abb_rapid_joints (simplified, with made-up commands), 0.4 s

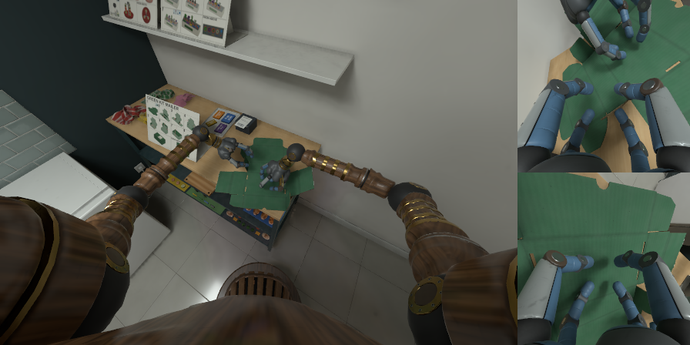R joints 41 58 -101 96 70 -64 10, 617 2 31, -2 40 -91, 69 67 28, 59, tips 0 -39 178, 40 0 179, 0 40 179, -39 -2 178. L joints 51 48 -79 77 94 -71 17, 729 130 89, 3 -76 -65, -100 -4 0, 60, tips 0 40 179, 39 0 179, 0 -40 179, -43 3 181. Torso joints 505. Base. Head 5 55. Camera 106 7 859, 57 5 -82, 9 -100 0
T_ROB_R: MoveAbsJ [40.5,57.6,-101.1,96.4,70.0,-64.0,10.2], v10, fine, tool0;
T_ROB_R: g_MoveTo 58.6;
T_ROB_R: Set_thumb [0.0,-38.6,177.8];
T_ROB_R: Set_index [39.5,0.0,178.7];
T_ROB_R: Set_middle [0.1,39.6,178.8];
T_ROB_R: Set_ring [-39.2,-1.9,177.9];
T_ROB_L: MoveAbsJ [50.6,48.0,-79.2,77.3,93.5,-70.7,16.7], v10, fine, tool0;
T_ROB_L: g_MoveTo 59.8;
T_ROB_L: Set_thumb [0.0,39.6,179.2];
T_ROB_L: Set_index [39.4,0.0,178.9];
T_ROB_L: Set_middle [0.0,-39.8,178.8];
T_ROB_L: Set_ring [-42.8,3.1,180.9];
Set_torso [504.9];
Set_base [0.0,0.0,0.0];
Set_head [4.9,55.0];

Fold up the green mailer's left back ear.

T_ROB_R: MoveAbsJ [41.0,56.6,-101.6,95.5,70.1,-62.7,8.6], v20, fine, tool0;
T_ROB_R: g_MoveTo 73.1;
T_ROB_R: Set_thumb [0.0,-52.7,182.8];
T_ROB_R: Set_index [39.3,0.0,179.0];
T_ROB_R: Set_middle [0.0,39.3,179.0];
T_ROB_R: Set_ring [-55.2,2.5,182.9];
T_ROB_L: MoveAbsJ [42.4,53.5,-84.5,81.5,80.8,-68.2,34.2], v200, fine, tool0;
T_ROB_L: g_MoveTo 59.7;
T_ROB_L: Set_thumb [0.0,40.3,179.1];
T_ROB_L: Set_index [39.9,0.0,178.5];
T_ROB_L: Set_middle [0.0,-39.9,178.5];
T_ROB_L: Set_ring [-46.5,1.4,180.8];
Set_torso [503.6];
Set_base [0.0,0.1,0.1];
